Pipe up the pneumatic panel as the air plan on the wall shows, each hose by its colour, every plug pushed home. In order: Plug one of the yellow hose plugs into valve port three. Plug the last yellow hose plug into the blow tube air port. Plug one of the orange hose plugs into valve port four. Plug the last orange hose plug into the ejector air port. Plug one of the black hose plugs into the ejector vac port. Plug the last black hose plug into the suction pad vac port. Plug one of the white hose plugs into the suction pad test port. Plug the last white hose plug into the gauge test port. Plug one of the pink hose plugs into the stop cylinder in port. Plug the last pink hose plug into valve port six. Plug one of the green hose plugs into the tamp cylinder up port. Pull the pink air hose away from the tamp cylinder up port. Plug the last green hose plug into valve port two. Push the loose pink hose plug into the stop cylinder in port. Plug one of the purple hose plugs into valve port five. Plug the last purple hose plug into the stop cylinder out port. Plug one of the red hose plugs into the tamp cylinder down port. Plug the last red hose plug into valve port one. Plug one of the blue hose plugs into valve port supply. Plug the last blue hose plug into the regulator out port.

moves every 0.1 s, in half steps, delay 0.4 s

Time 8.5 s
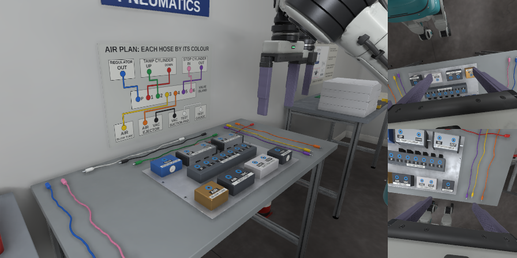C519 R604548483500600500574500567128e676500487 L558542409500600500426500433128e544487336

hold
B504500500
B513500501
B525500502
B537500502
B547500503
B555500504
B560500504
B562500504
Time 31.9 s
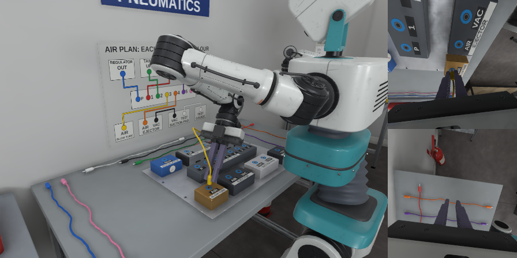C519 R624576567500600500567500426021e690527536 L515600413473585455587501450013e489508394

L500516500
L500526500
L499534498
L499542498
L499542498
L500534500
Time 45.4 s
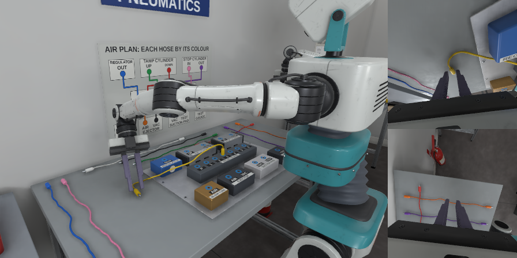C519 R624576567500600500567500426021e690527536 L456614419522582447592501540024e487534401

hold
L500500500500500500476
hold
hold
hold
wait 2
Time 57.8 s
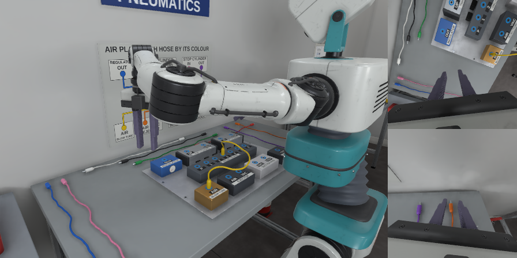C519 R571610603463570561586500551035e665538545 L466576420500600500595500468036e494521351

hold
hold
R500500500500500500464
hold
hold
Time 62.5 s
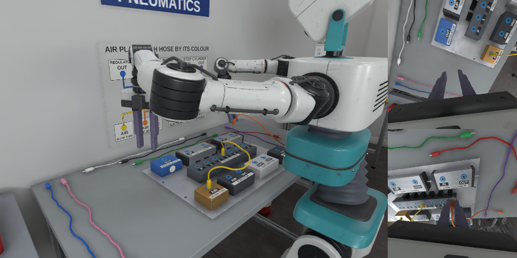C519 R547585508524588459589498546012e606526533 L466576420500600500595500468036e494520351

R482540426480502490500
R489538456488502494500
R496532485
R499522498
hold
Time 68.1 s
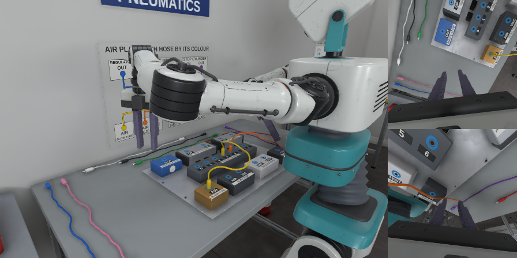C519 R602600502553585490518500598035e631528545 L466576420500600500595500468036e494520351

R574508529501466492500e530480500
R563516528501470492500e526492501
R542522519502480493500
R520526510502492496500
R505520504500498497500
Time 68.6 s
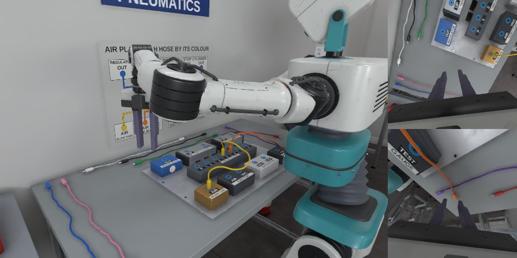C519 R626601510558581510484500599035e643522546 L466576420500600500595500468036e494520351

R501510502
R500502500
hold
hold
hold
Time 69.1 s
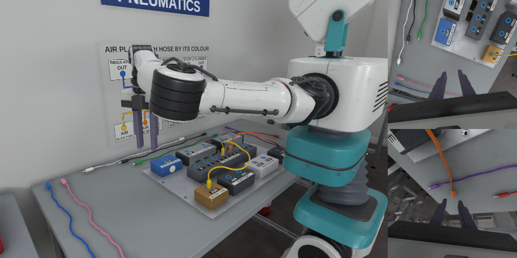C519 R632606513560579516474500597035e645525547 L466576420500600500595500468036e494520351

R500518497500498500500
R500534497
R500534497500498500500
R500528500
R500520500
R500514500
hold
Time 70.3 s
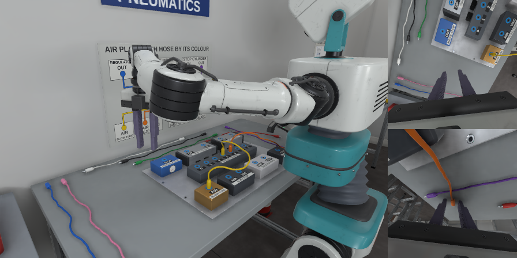C519 R632615512560579517473500596035e642530547 L466576420500600500595500468036e494520351

hold
hold
hold
hold
R489476498498498504500
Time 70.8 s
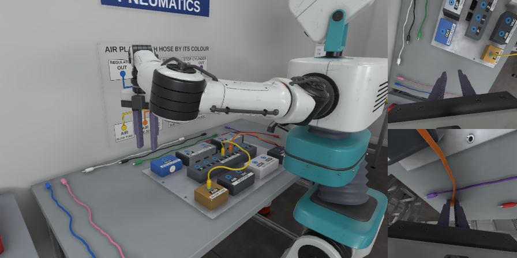C519 R632615512559579517473499596013e642530547 L466576420500600500595500468036e494520351

R475452496496498508500
R451442492495498516500
R428442487492496523500
R412444483490494527500e490454493
R406448478490494530500e487460492
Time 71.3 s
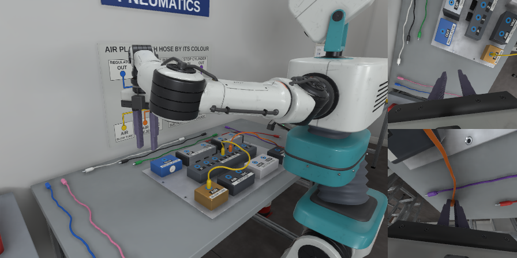C519 R629610512556581516472500596013e644526547 L466576420500600500595500468036e494520351

R405452473490494533500e490470493
R406454468490492533500
R407456462488492534500
R408458457487494532500
R410460450487494532500
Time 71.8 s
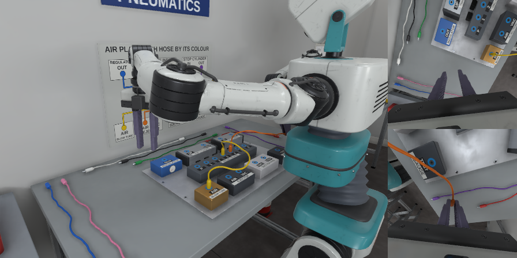C519 R605595507532594512467499595013e642516545 L466576420500600500595500468036e494520351

R412462443487492532500e478486494
R415464436485492534500e476484491
R419466428484492532500
R422468423486492531500
R426472421487490530500
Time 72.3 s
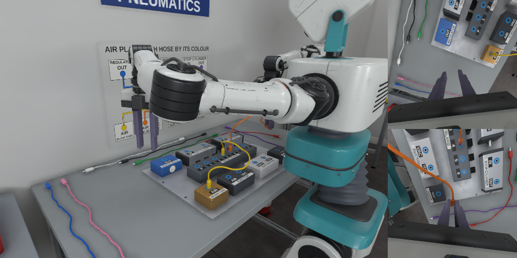C519 R580583494501600502461499592013e635511543 L466576420500600500595500468036e494520351

R429474418484490529500
R431478414483490528500e456504485
R432482413485486526500e451506482
R431486412485484526500e451512482
R431494412482484526500
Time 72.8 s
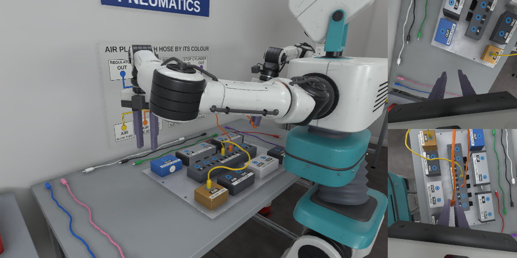C519 R559574472473595487453499588013e624510540 L466576420500600500595500468036e494520351

R435502414482484526500
R442518416482482526500
R450536420482482526500
R464556432479486526500
R480574443478488524500
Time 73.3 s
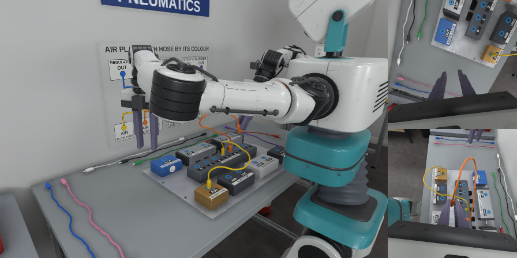C519 R540571448455583468441499581012e609515534 L466576420500600500595500468036e494520351

R494584459482492519500
R501584474486496515500
R503566488
R503544498
R503524500500500500500
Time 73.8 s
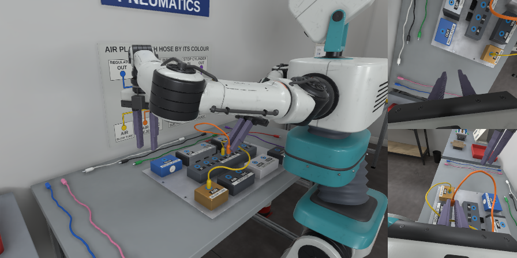C519 R531587430444564448431499573012e604539532 L466576421500600500595500468036e494520351

R501512502
hold
hold
hold
hold
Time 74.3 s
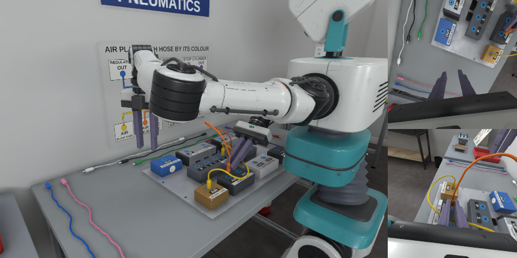C519 R531597428442560445431498572012e607551531 L466576420500600500595500468036e494520351

hold
R500500497
R501500494
R501504494
R500506497
R500508500
R500510500
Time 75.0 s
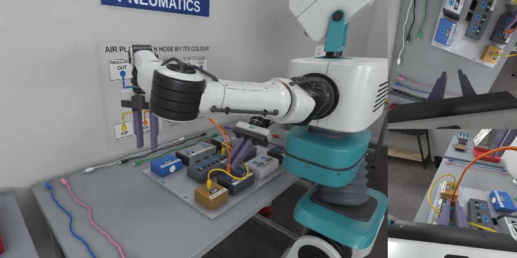C519 R532598428442560446431498572012e607551531 L466576420500600500595500468036e494520351

R500510500
R501510502
hold
hold
hold
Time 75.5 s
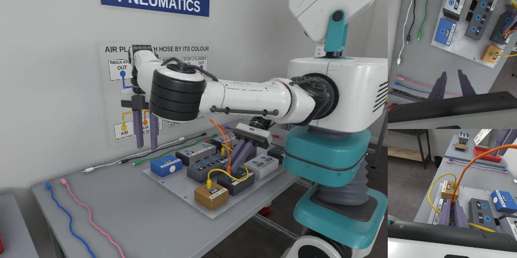C519 R532599428442560445431498572012e607553530 L466576420500600500595500468036e494520351

hold
R499514498
R499522498
R500528500
R500532500
R500532500
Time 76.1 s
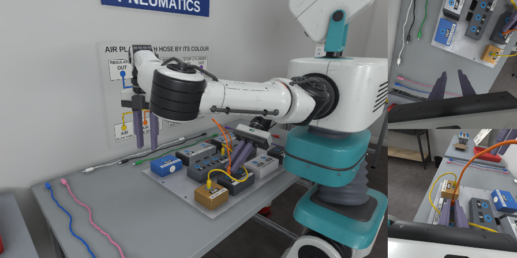C519 R532600428442560445431498572012e607553530 L466576420500600500595500468036e494520351

R500528500
R501526502
hold
hold
hold
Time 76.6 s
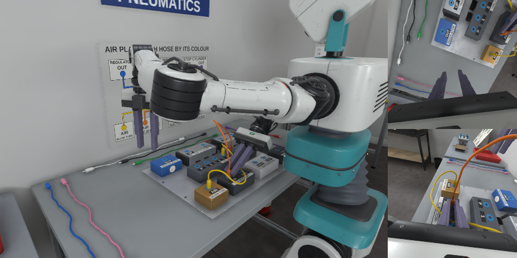C519 R532602428440558444431498572012e609556530 L466576421500600500595501468036e494520351

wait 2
R501516502
R501508502
R501502502
R501498502502500496514
hold
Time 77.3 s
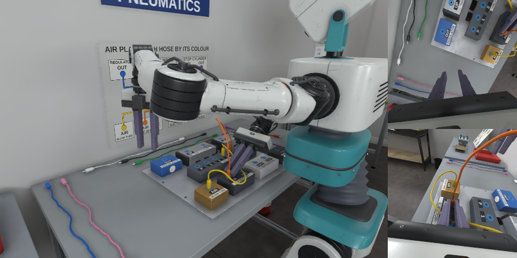C519 R532602428440558444431498572012e609556530 L466576420500600500595501468036e494520351

R501498502502500499500
R500498500
hold
hold
hold
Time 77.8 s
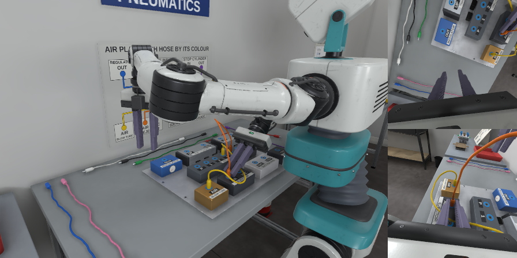C519 R532602428442560445431499572026e608554530 L466576420500600500595500468036e494520351

R518484517 L510506523505502496500
R532464533 L522512549514506495500
R540446547505504496500 L531516574518506494500
R539436556508510491509 L535520591521506492500
R527440560512516486500 L536522598523508490500
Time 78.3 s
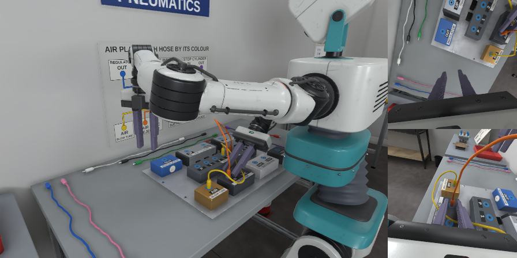C519 R532602428442561445431499572026e609553532 L466576421500600501595500468036e493520352

R514448559516522481500 L535520601523508490500
R511458562516524478500 L537518602523506490500
R515466566515524476500 L535516604523506490500
R524472575514526475500 L535514604523506490500
R528476581512528476500 L537512602523506490500e488504551
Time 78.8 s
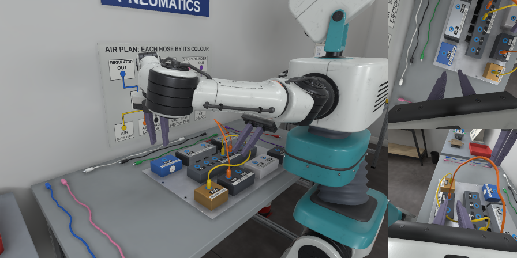C519 R541586443442568456438498578026e615533539 L476581444508598518592499462036e490520361

R535480586510528477500 L535508604523508490500e491502554
R540484590510528477500 L535506604521508492500e492510559
R543488595509530478500 L535506604520506490500
R549490598506530478500 L535506604520504490500
R557492607506532478500 L535506604518504491500
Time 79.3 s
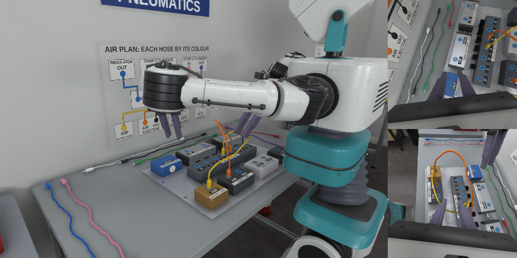C519 R546578460450583477457499590035e620519540 L485585470518592535590499457036e487521372

R558490601506532481500e567486510 L536504605517504492500
R555496596503534480500e564490505 L533510600517500492500
R554498595501534482500e565498504 L532514599517498492500
R556498595501534484500 L534516599515498494500
R559498593500534487500 L535518601515496494500
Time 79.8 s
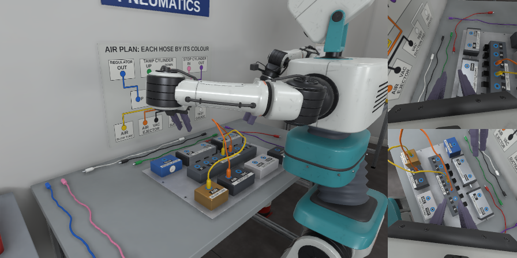C519 R561575490465594496487500599035e641513544 L496587501530581550587499450036e486527395

R558500591500534487500 L536524598515494494500
R558500587499536488500 L534526595514494495500
R559500586497536490500 L534530595514494495500
R562500583497536490500e554510489 L534532592514492495500
R563500580498536491500e552504486 L531538584512492496500
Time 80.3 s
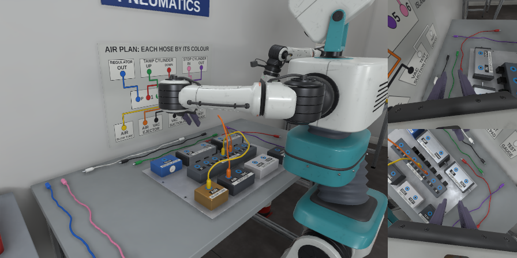C519 R577574516479598504519500598035e660515545 L506591529535571561587499452036e491536415

R562500579497536492500 L525540574510492497500
R563502578497536492500 L516538548506494498500
R566504575497536492500 L505530524
R570504570495536494500 L498520507
R573506568495536494500 L500510500
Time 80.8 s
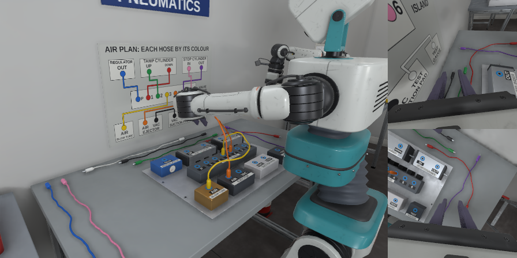C519 R594574539490599506551500586035e676518541 L515600553535562570590499456036e504547434

R572506563496534495500
R568506554496530495500
R554506539496524495500
R536504525498516497500 L498500501
R518502511499508498500
